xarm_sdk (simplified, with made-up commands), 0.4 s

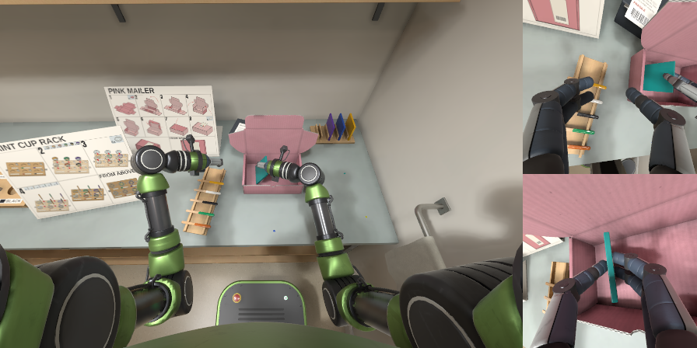R 586 -17 80, 57 35 -74, 0 -91 -42, 3, tips 0 -10 145, 12 10 147, -12 10 147. L 533 182 166, 47 -18 -86, 1 -98 21, 45, tips 0 32 145, 12 -31 146, -12 -30 146. Base. Head 0 58. Camera 102 0 800, 53 0 -85, 0 -100 0
right.set_servo_cartesian([585.6, -16.9, 79.7, -150.3, -31.3, -16.2])
right.set_gripper_position(20)
right.move_thumb(0.0, -9.9, 145.4)
right.move_index(11.5, 10.1, 147.1)
right.move_middle(-11.5, 10.1, 146.8)
left.set_servo_cartesian([532.5, 182.0, 166.2, 166.3, -27.3, 6.9])
left.set_gripper_position(305)
left.move_thumb(0.0, 31.7, 145.4)
left.move_index(11.5, -30.8, 146.4)
left.move_middle(-11.5, -30.4, 146.2)
base.move(0.0, 0.0, 0.0)
head.move(-0.1, 58.0)

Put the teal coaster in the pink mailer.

right.set_servo_cartesian([585.9, -20.3, 76.8, -150.7, -31.1, -16.0])
right.set_gripper_position(10)
right.move_thumb(0.0, -10.2, 145.6)
right.move_index(11.5, 11.1, 147.6)
right.move_middle(-11.5, 11.0, 147.3)
left.set_servo_cartesian([532.5, 181.9, 166.2, 166.3, -27.3, 6.9])
left.set_gripper_position(306)
left.move_thumb(0.0, 31.6, 145.1)
left.move_index(11.5, -30.9, 146.3)
left.move_middle(-11.5, -30.6, 146.0)
base.move(0.0, -0.1, 0.0)
